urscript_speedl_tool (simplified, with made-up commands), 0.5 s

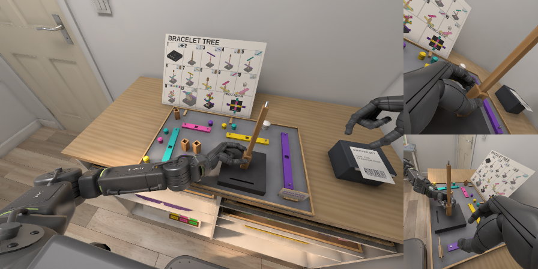R 329 253 225, -41 87 -28, -57 0 82, 20, tips 13 17 104, 13 62 105, 5 37 62, -8 34 56, -18 32 50. L 127 408 282, 97 16 -18, -19 2 -98, 16, tips 15 -25 104, 22 -54 105, 8 -54 105, -9 -36 47, -18 -35 43. Base. Camera 495, 0 74 68, 100 0 0

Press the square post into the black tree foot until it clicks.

right: speedl(in_tool([0.000, 0.000, 0.000, 0.00, 0.00, 0.00]), a=5)
right: rq_move(191)
right: set_thumb([0.000, 0.000, 0.000])
right: set_index([0.000, 0.000, 0.000])
right: set_middle([0.000, 0.000, 0.000])
right: set_ring([0.000, 0.000, 0.000])
right: set_little([0.000, 0.000, 0.000])
left: speedl(in_tool([-0.023, -0.001, 0.003, 0.00, 0.00, 0.00]), a=5)
left: rq_move(253)
left: set_thumb([0.000, 0.000, 0.000])
left: set_index([0.000, 0.000, 0.000])
left: set_middle([0.000, 0.000, 0.000])
left: set_ring([0.000, 0.000, 0.000])
left: set_little([0.000, 0.000, 0.000])
set_base([0.000, 0.000, 0.000])
